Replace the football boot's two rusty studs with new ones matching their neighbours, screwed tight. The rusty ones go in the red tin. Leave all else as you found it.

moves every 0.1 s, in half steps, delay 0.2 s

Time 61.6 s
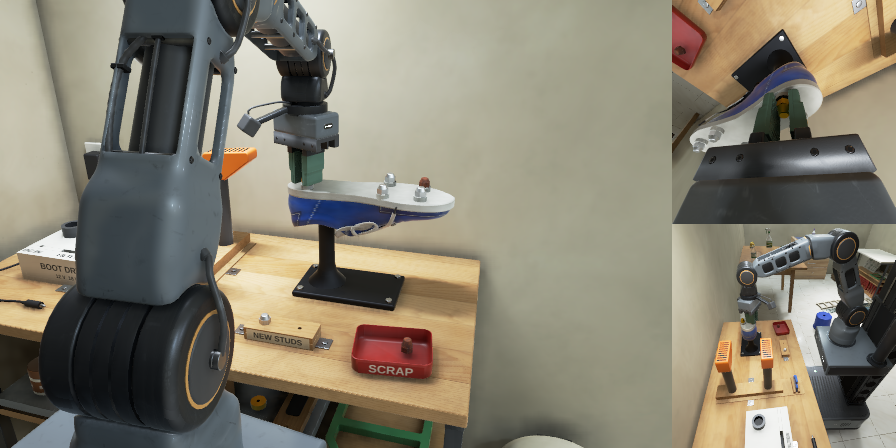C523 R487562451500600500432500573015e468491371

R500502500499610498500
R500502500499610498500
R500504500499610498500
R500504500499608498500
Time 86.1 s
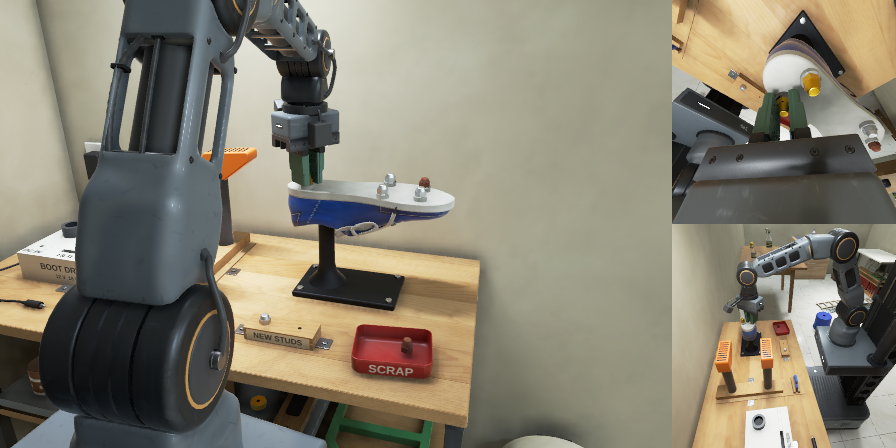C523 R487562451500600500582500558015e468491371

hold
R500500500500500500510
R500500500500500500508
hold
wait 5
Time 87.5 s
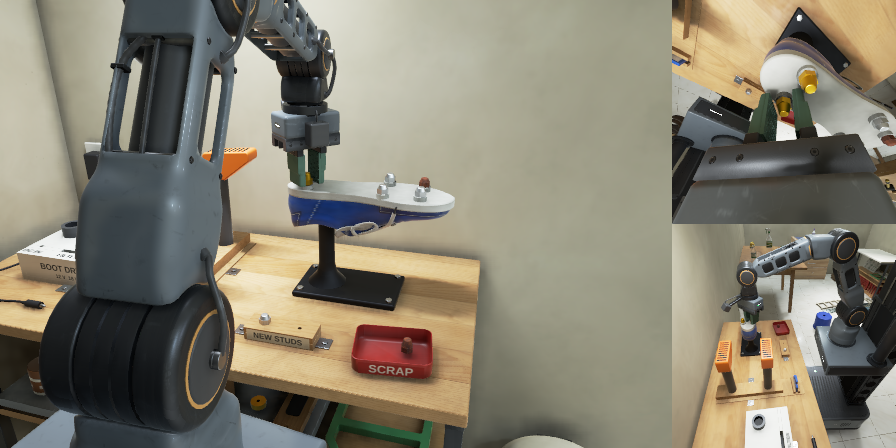C523 R487562451500600500585500553023e468491371

R500500500500394500500
R500500500501386502500
R500500500500384503500
R502500499500382500500
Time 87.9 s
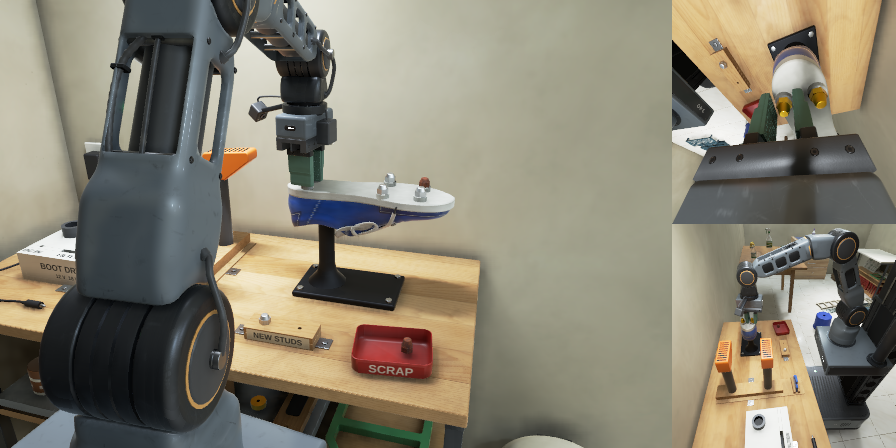C523 R487562451500600500532500595023e468491371

R502500499500384500500
R500500500501382502500
R500500500501382502500
R500500500500384500500
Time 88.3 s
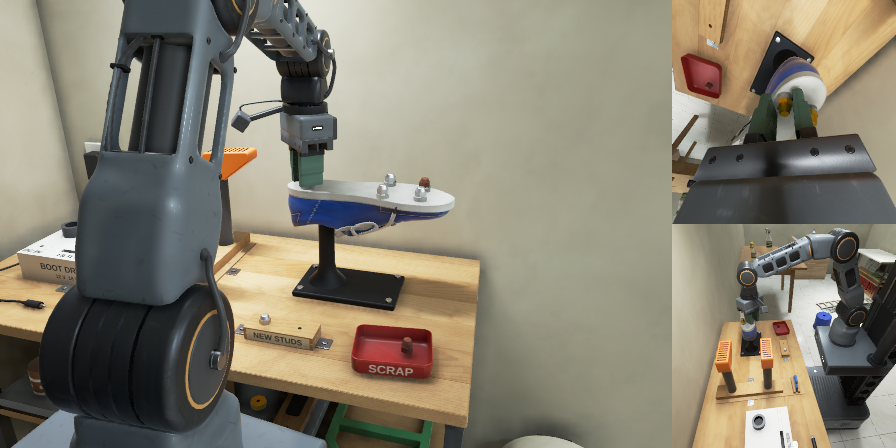C523 R487562451500600500447500585023e468491371

R500500500500384500500
R500500500500382500500
R500500500500382500500
R500500500500382500500
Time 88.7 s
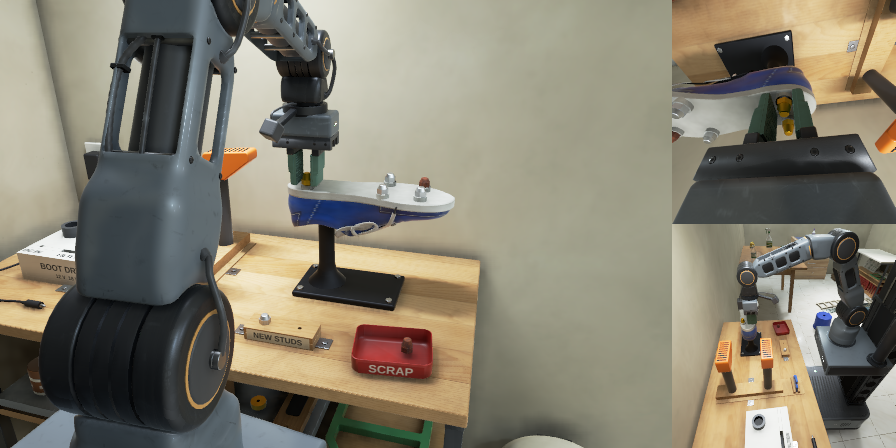C523 R487562451500600500401500514023e468491371

R500500500498382501500
R500500500500382503500
R500500500501382502500
R500500500501384502500
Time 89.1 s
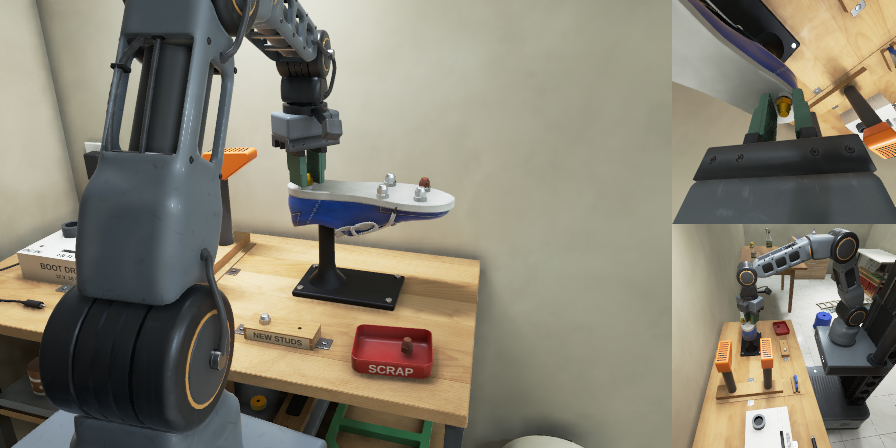C523 R487562451500600500426500432023e468491371

R500500500500384500500
R500500500500384500500
R500500500501382502500
R500500500501382502500
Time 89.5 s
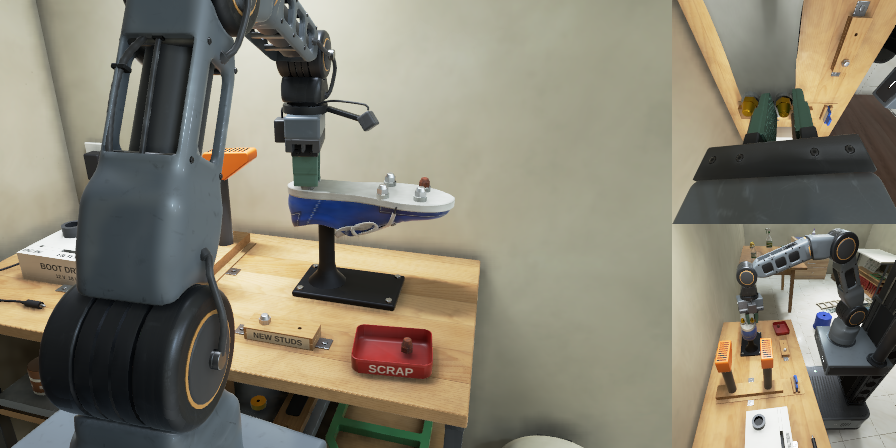C523 R487562451500600500504500400023e468491371

R500500500501388502500
R500498500500414500500
R502498499500444500500
R500500500500472500500
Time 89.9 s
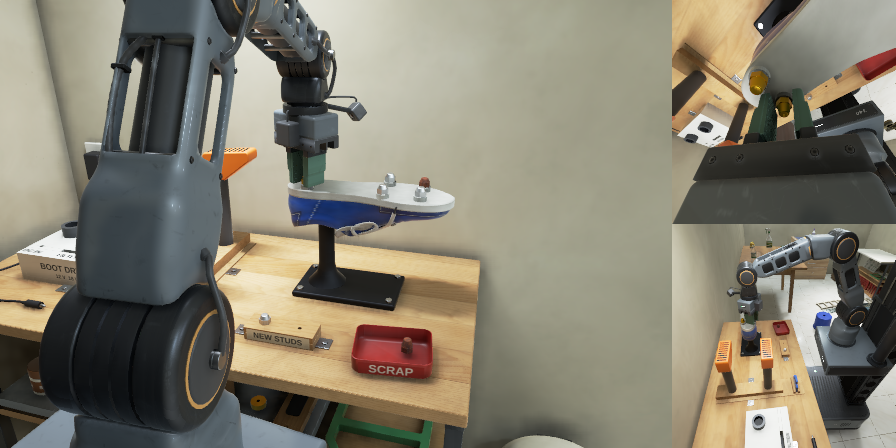C523 R487562451500600500581500441023e468491371

hold
hold
hold
R500500500500500500477
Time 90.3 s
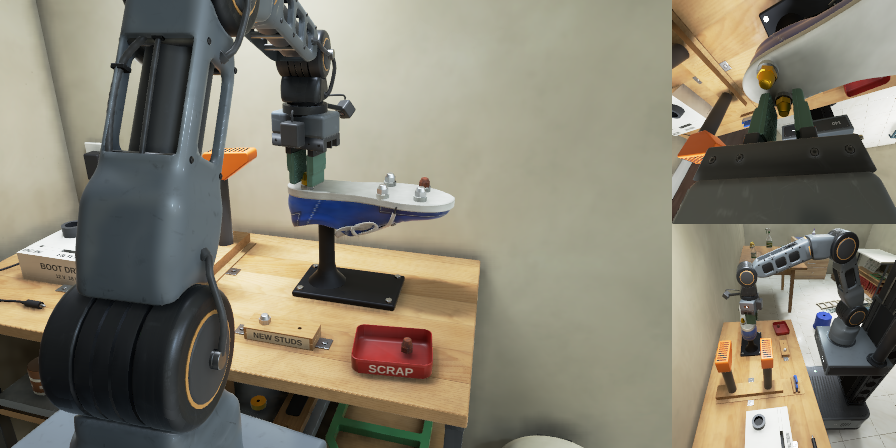C523 R487562451500600500588500452023e468491371

hold
hold
hold
hold
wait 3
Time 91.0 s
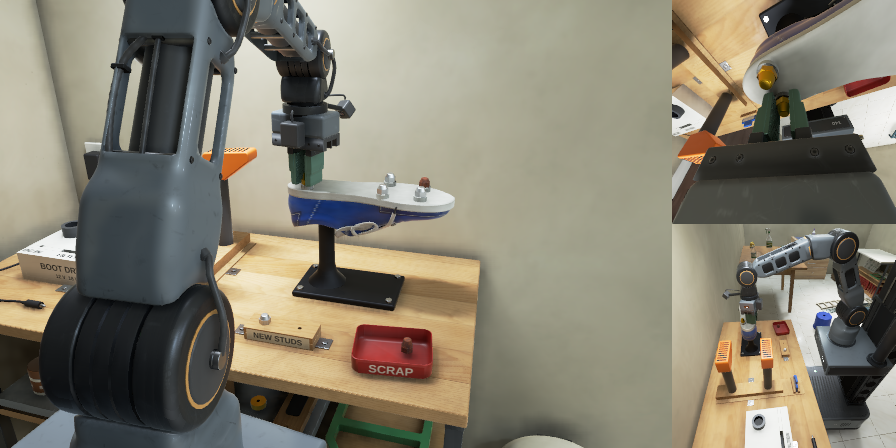C523 R487562451500600500588500452015e468491371

R500500500500516500500
R500500500500542500500
R500500500500570500500
R500500500500592500500
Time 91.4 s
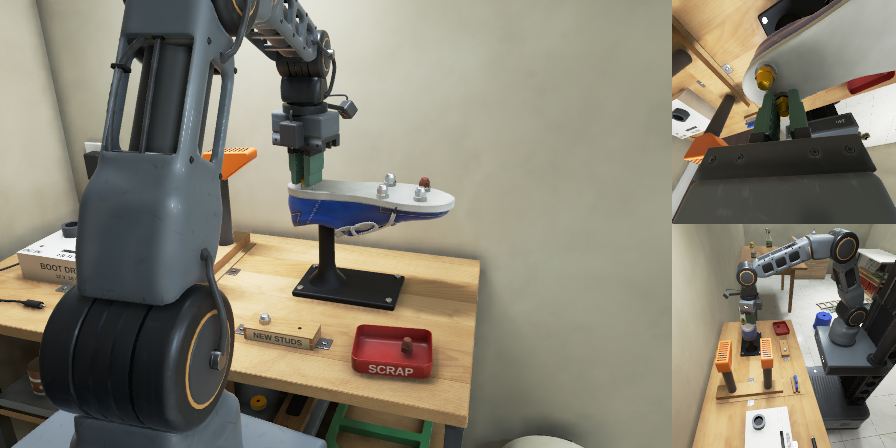C523 R487562451500600500580500440015e468491371

R500500500500606500500
R502500499499612498500
R502500499499610498500
R502500499499612498500
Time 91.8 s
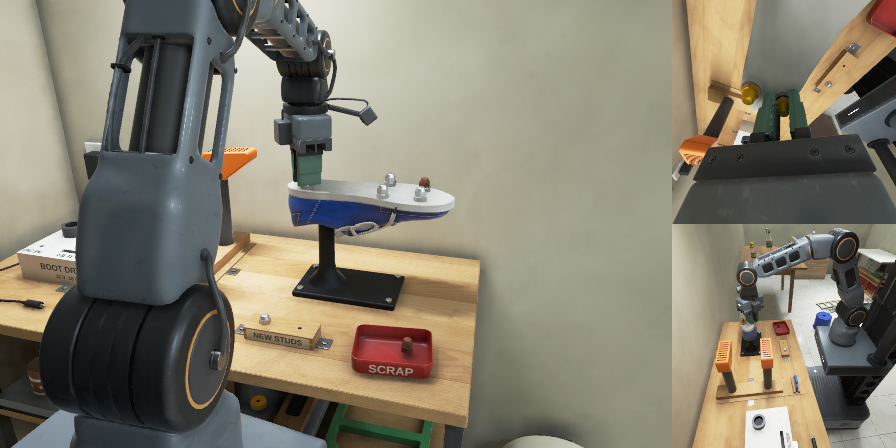C523 R487562451500600500517500401015e468491371

R502500499499612498500
R502500499499612498500
R502500499499610498500
R502500499497610500500
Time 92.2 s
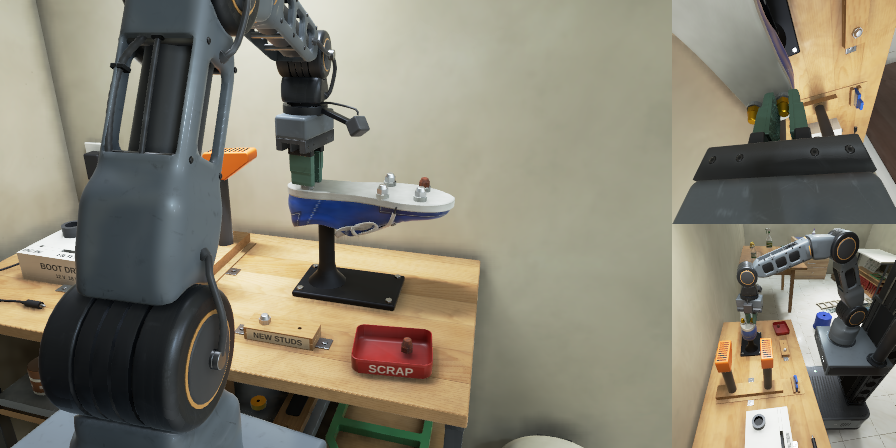C523 R487562451500600501447500415015e468491371

R502500499497612500500
R500500500499612498500
R500500500499610498500
R500500500499610498500
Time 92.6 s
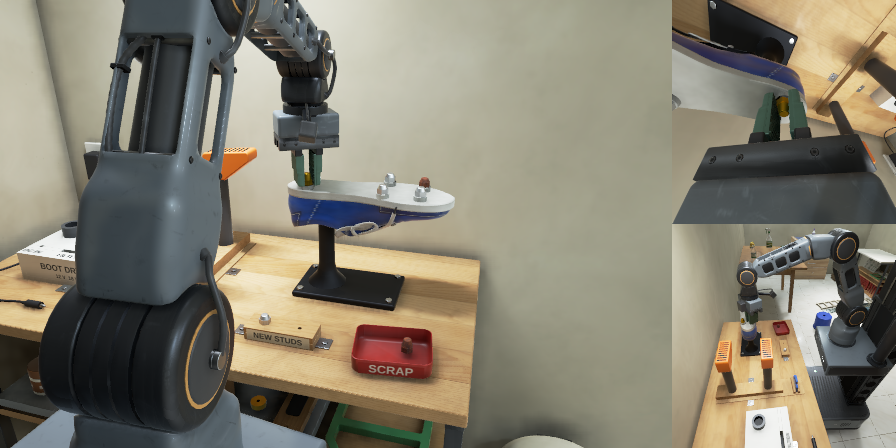C523 R487562451500600501402500483015e468491371

R502500499499612498500
R502500499499612498500
R502500499499612498500
R500500500499612498500
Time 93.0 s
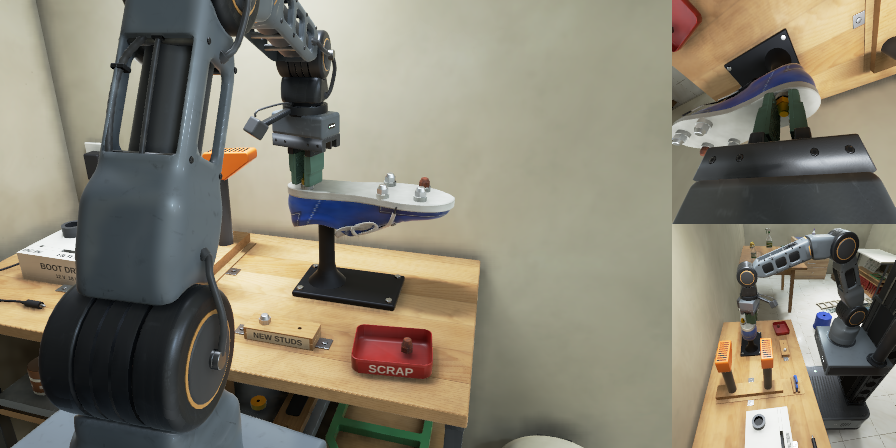C523 R487562451500600501421500561015e468491371

R500500500499612498500
R500500500499612498500
R500500500500602500500
R500500500500582500500
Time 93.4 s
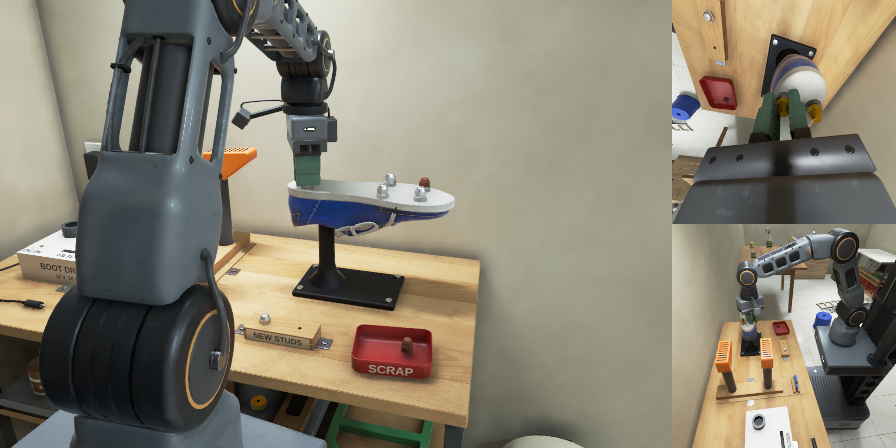C523 R487562451500600500503500600015e468491371

R500500500499564498500
R500500500500552500500
R500500500500544500500
R500500500500542500500
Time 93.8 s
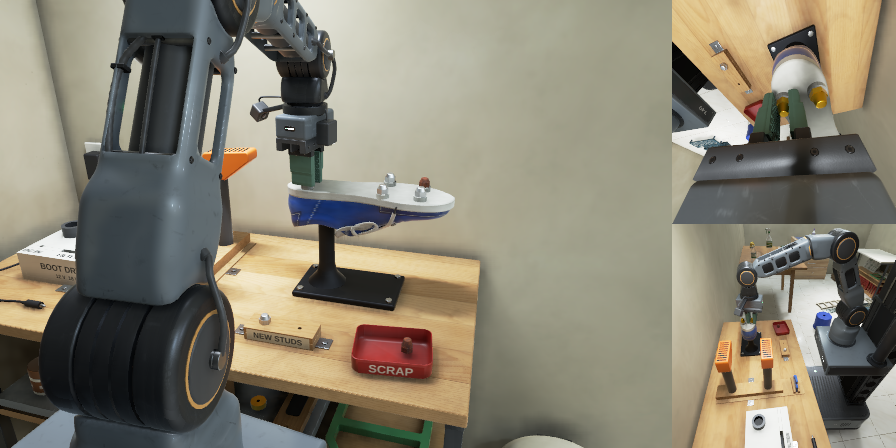C523 R487562451500600500548500588015e468491371

R500500500500536500500
R500500500500526500500
R500500500500498500500
hold
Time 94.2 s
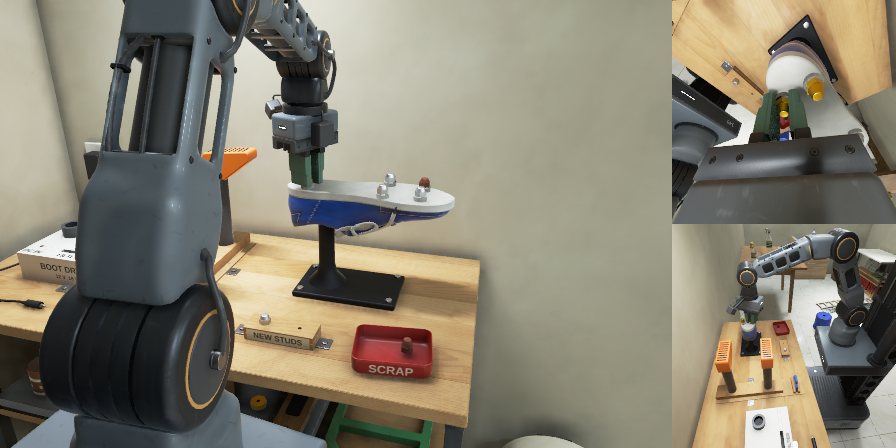C523 R487562451500600500570500572015e468491371

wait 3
R500500500500500500510
R500500500500500500508
hold
hold
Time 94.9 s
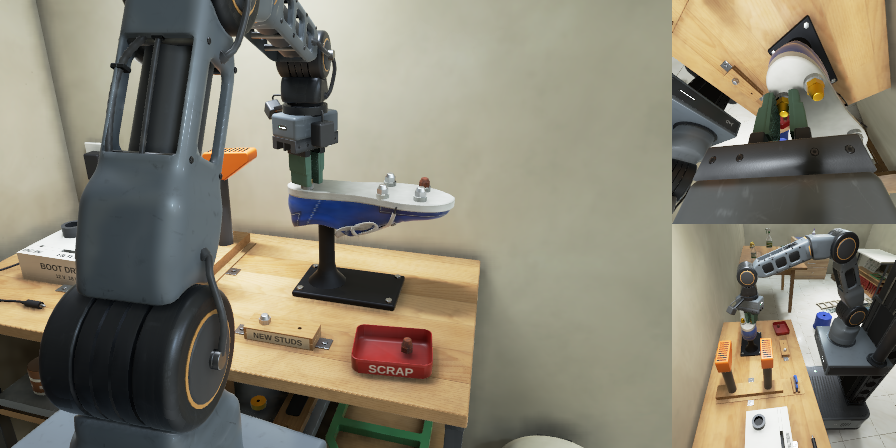C523 R487562451500600501567500574015e468491371

R500498500
R500482500
R503458500500502500500
R530442498500514500500
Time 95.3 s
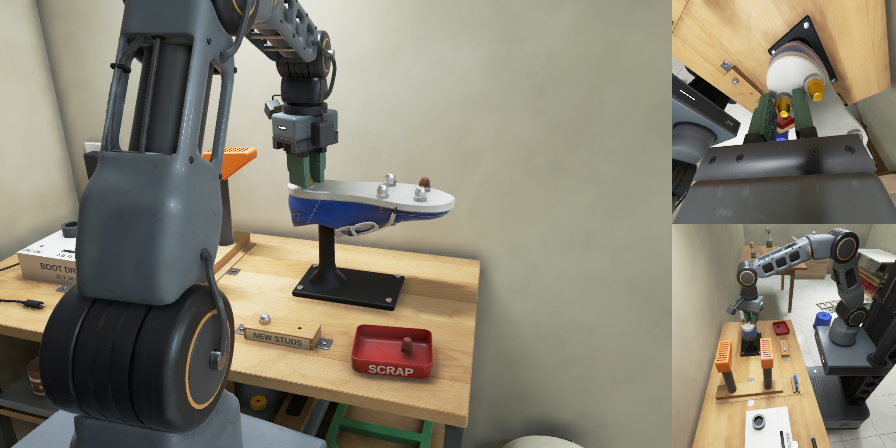C523 R487562451500600500567500574023e468491371

R564440495500532500500
R600460493500552500500
R620484491500566500500
R631498489500574500500
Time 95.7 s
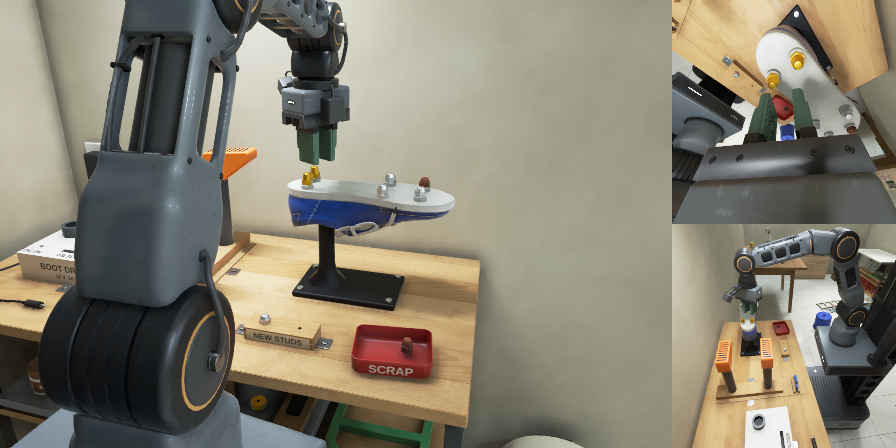C523 R496550450500600501579500562023e472491370

R628502489500576500500
R614512491499576498500
R593522494499574498500
R558528497499558498500
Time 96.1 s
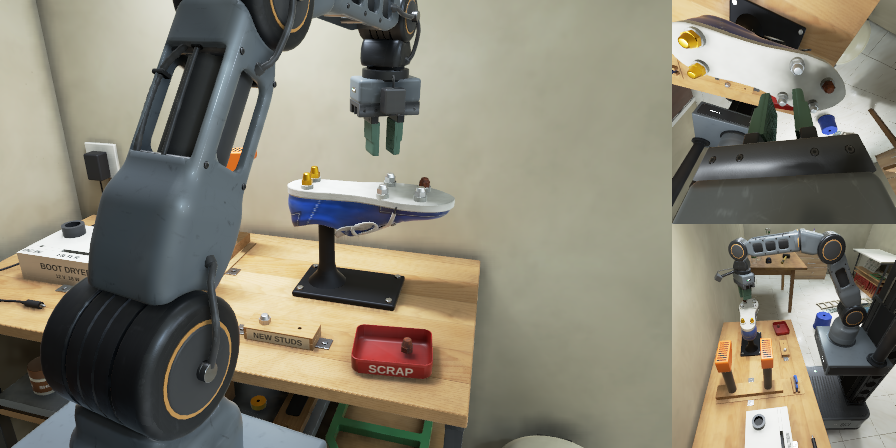C523 R520549449499600501598500518023e480495374

R524530497500536500500
R506524500500518500500
R500512500
hold
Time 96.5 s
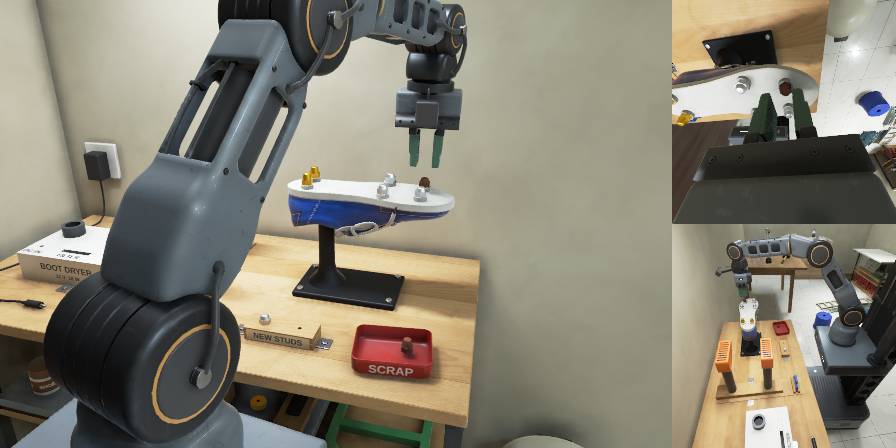C523 R534555448499600500597501475023e487500377

hold
R500500500
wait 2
R500516497500502500500
R500530497
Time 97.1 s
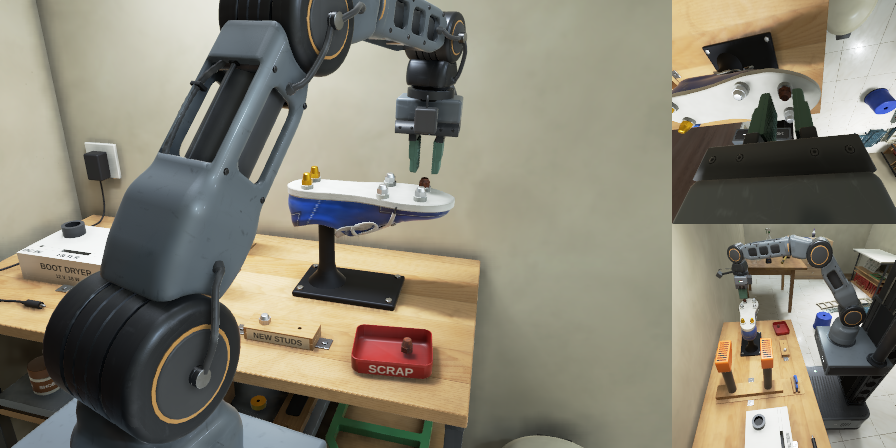C523 R534556448500600500596501473023e488500377

R500528497
R499518498
R500510500
R500506500
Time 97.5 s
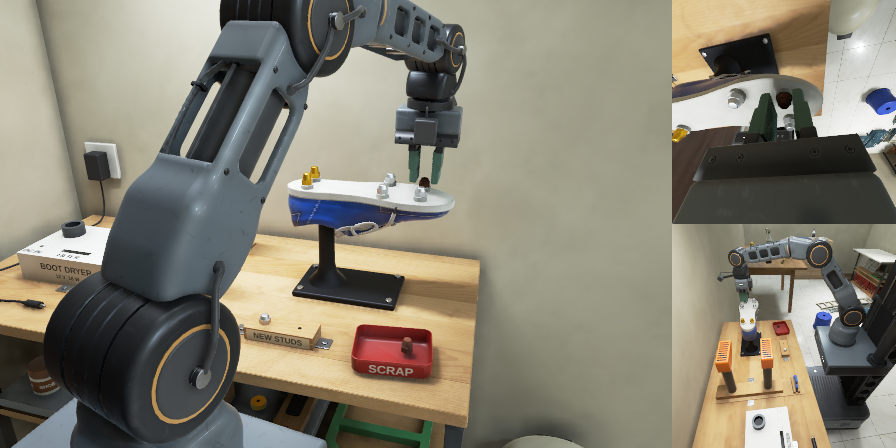C523 R534561447499600500596501472023e488500377

R500504500
hold
hold
hold
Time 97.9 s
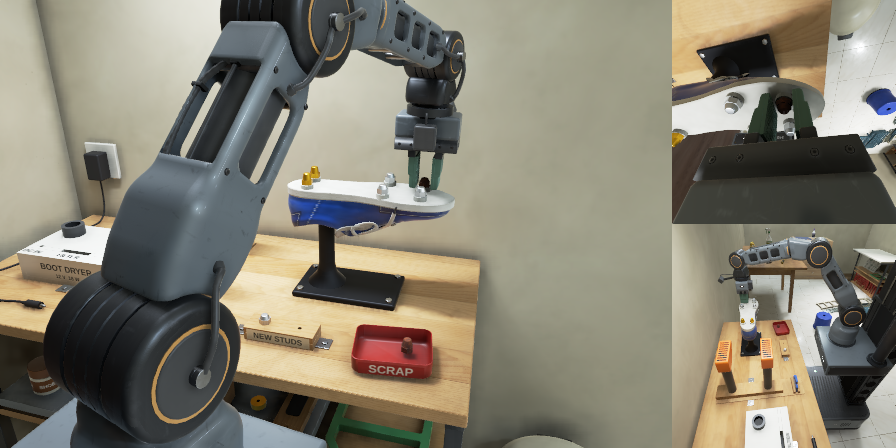C523 R534563447500600500596501472023e488500377

hold
R500500500499500498477
hold
R500500500500500500500
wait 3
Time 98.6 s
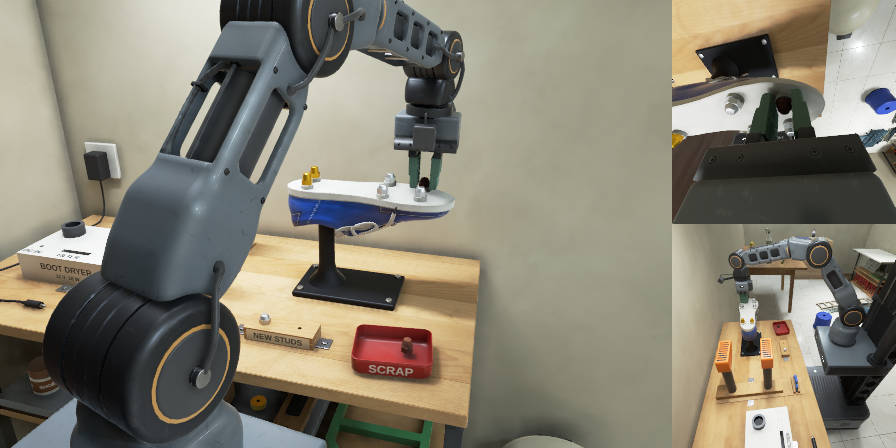C523 R534563447500600500596500472016e488500377

R500500500500486500500
R500500500500460500500
R500500500500430500500
R500500500500404500500
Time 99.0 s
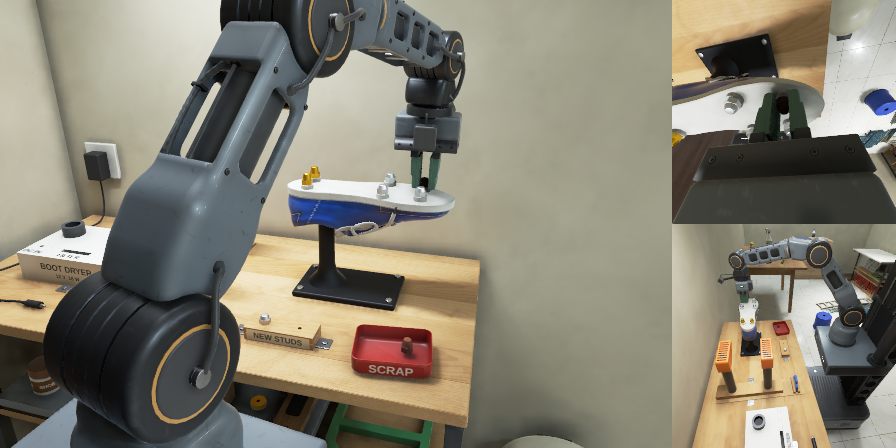C523 R534563447500600500598500479015e488500377

R500500500501408502500
R500500500501434502500
R500500500500456500500
R500500500500462500500
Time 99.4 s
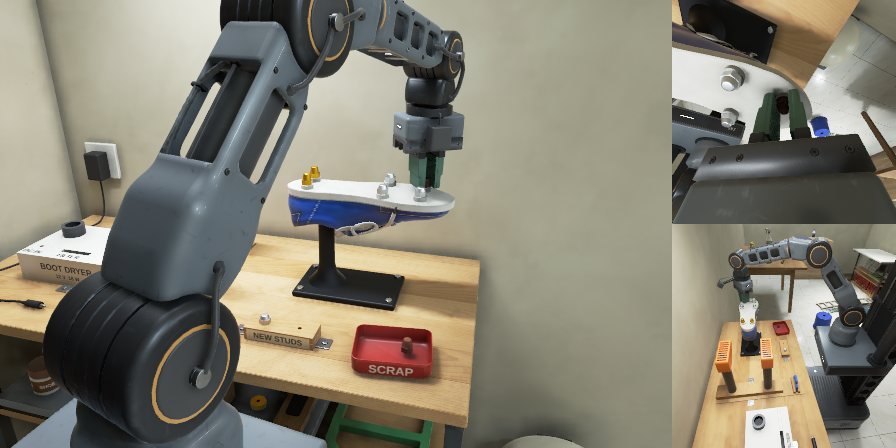C523 R534563447500600500594500535015e488500377

R500500500501464502500
R500500500501464502500
R500500500500446500500
R500500500500416500500
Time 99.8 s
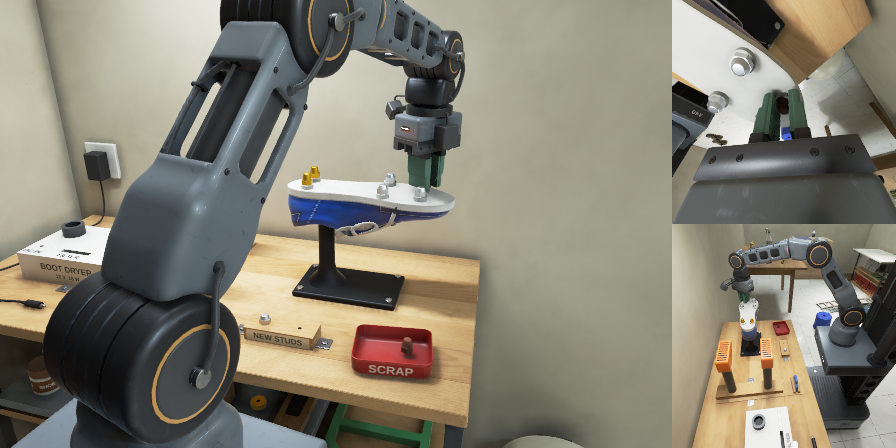C523 R534563447500600500578500562015e488500377

R500500500501396502500
R500500500501388502500
R500500500501386502500
R500498500500388500500
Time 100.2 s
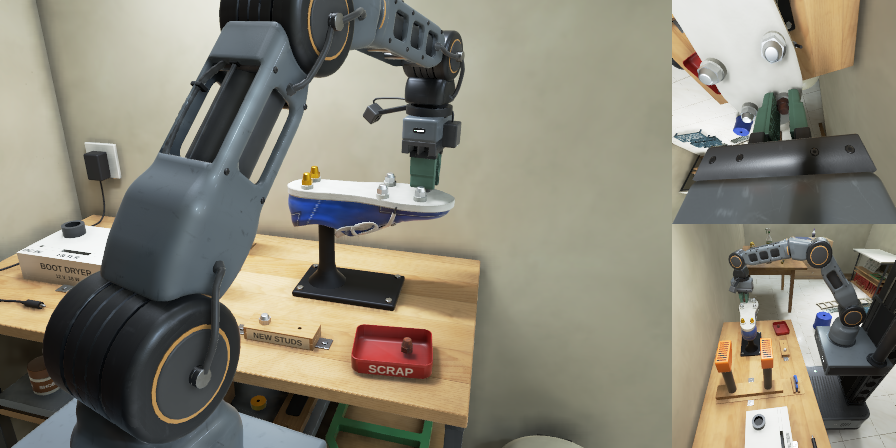C523 R534563447500600500532500595015e488500377

R500498500498388501500
R500498500498388501500
R500498500501388502500
R500498500501386502500
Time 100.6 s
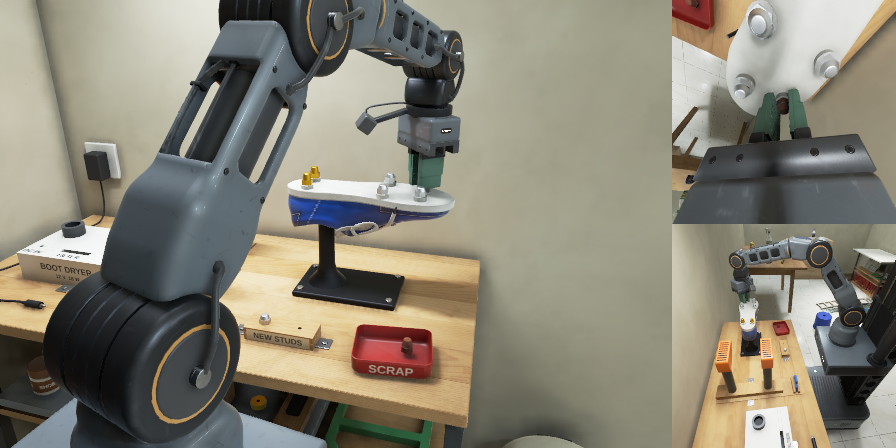C523 R534562447501600500450500587015e488500377

R500498500498388501500
R500498500498388501500
R500498500500386500500
R500498500500388500500
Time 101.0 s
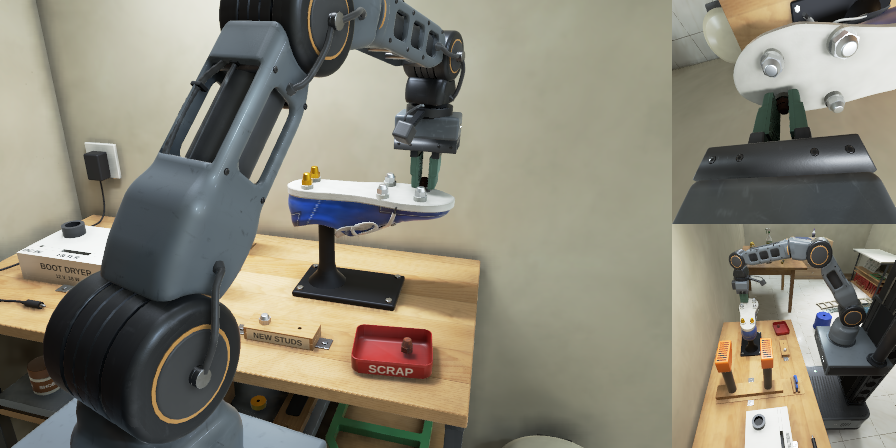C523 R534562447500600500402500521015e488500377

R500498500500388500500
R500498500500388500500
R500498500500386500500
R500498500500388500500
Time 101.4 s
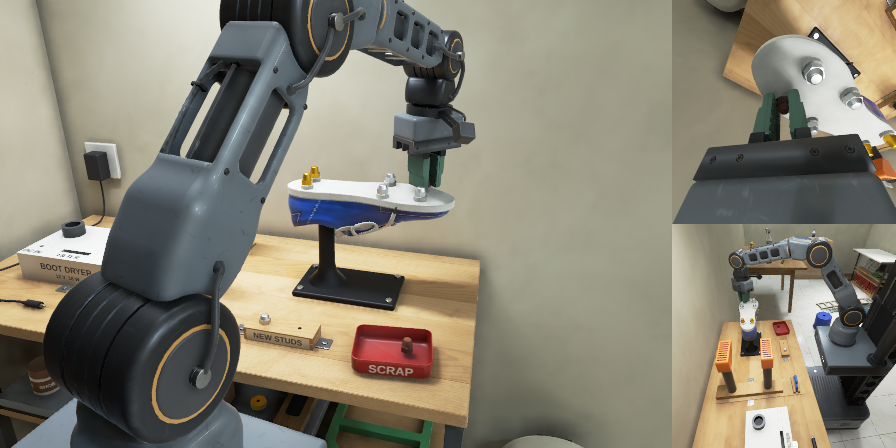C523 R534562447500600500419500441015e488500377

R500498500500388500500
R500498500500388500500
R500498500500402500500
R500498500500430500500
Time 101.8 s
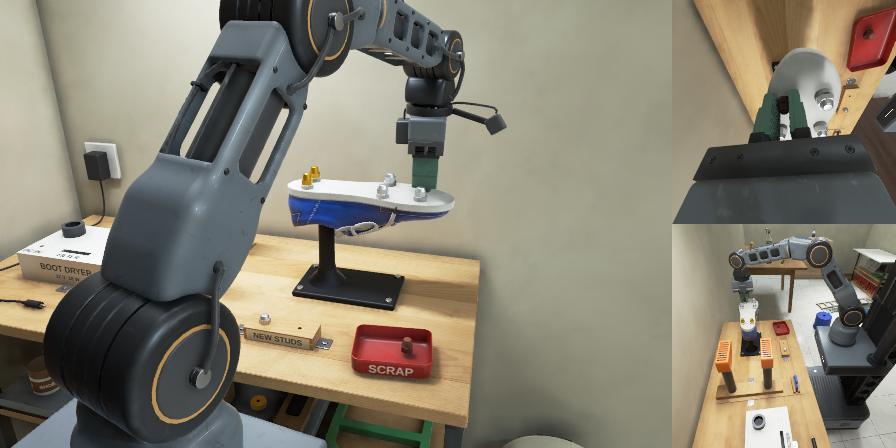C523 R534562447500600500490500400015e488500377

R500498500500462500500
R500498500500484500500
hold
hold
